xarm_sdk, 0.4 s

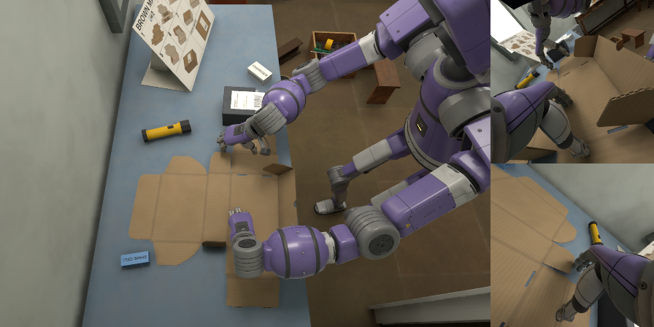R 556 -115 41, -15 -5 -99, 91 -40 -12, 86, tips 15 -4 124, 19 97 125, 4 96 125, -12 98 122. L 602 148 16, 1 -2 -100, 8 100 -1, 86, tips 18 4 124, 21 -97 125, 4 -97 125, -12 -97 122. Base. Camera 691 384 948, -14 -44 -89, -97 24 4
right.set_servo_cartesian([556.2, -114.7, 40.6, -173.1, 6.3, 67.3])
right.set_gripper_position(758)
right.move_thumb(14.8, -3.7, 124.1)
right.move_index(19.3, 97.4, 124.9)
right.move_middle(4.2, 96.3, 125.0)
right.move_ring(-12.5, 97.6, 121.7)
left.set_servo_cartesian([602.3, 148.0, 16.4, -179.2, 0.4, 175.6])
left.set_gripper_position(759)
left.move_thumb(17.6, 3.7, 124.2)
left.move_index(21.0, -96.9, 125.1)
left.move_middle(3.8, -97.2, 124.9)
left.move_ring(-12.5, -97.5, 121.8)
base.move(0.0, 0.0, 0.0)

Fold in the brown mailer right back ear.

right.set_servo_cartesian([562.6, -101.3, 71.6, -173.3, 8.3, 83.1])
right.set_gripper_position(754)
right.move_thumb(14.6, -3.6, 124.0)
right.move_index(22.6, 96.4, 124.4)
right.move_ring(-12.5, 97.5, 121.7)
left.set_servo_cartesian([600.8, 149.5, 7.7, -179.1, -0.1, 175.7])
left.set_gripper_position(736)
left.move_thumb(15.1, 0.7, 125.2)
left.move_index(21.1, -97.3, 125.0)
left.move_middle(3.5, -97.9, 125.4)
left.move_ring(-12.5, -97.6, 121.8)
